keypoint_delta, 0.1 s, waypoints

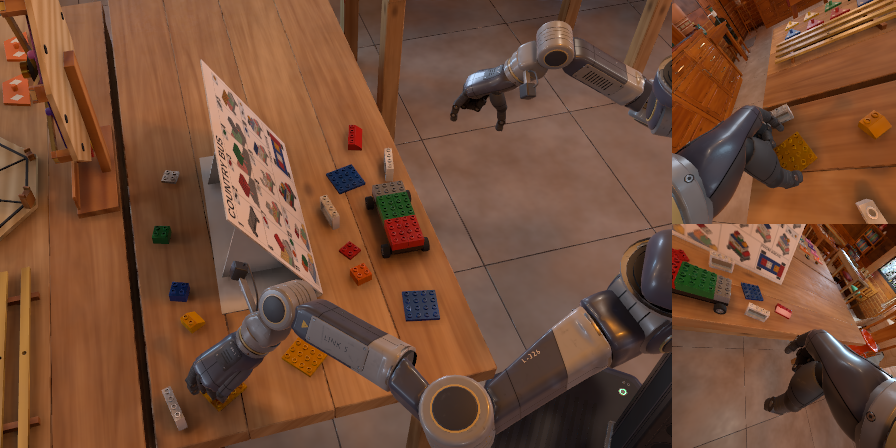R 294 1017 1130, 0 100 0, -95 0 31, 55, tips 15 -1 124, 15 94 125, 6 44 74, -10 40 66, -22 39 59. L -201 1087 571, -12 98 18, 83 0 55, 49, tips 15 -3 124, 15 -90 125, 6 -44 74, -10 -41 66, -22 -39 59. Base. Camera 1129, 0 77 64, 100 0 0

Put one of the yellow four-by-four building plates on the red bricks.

R500500499504500500495500501i500500500m500500499r500500500l500500500 L506512500483498512491499488t501500500m500500500r500500500l500500500 B500500500
